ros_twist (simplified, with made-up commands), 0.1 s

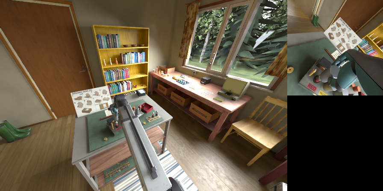R 691 -96 223, 0 0 -100, 100 9 0, 33, tips 15 21 122, 24 68 123, 6 70 122, -8 28 65, -17 31 57. Base. Camera 24 114 797, 67 -54 -51, -63 -78 0

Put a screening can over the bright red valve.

twist: {linear: {x: 0.003, y: 0.004, z: -0.034}, angular: {x: 0.00, y: 0.00, z: 0.00}}
gripper: {position: 0.018}
thumb: {thumb_x: 0.000, thumb_y: 0.000, thumb_z: 0.000}
index: {index_x: 0.000, index_y: 0.000, index_z: 0.000}
middle: {middle_x: 0.000, middle_y: 0.000, middle_z: 0.000}
ring: {ring_x: 0.000, ring_y: 0.000, ring_z: 0.000}
little: {little_x: 0.000, little_y: 0.000, little_z: 0.000}
cmd_vel: {linear: {x: 0.000, y: 0.000}, angular: {z: 0.00}}
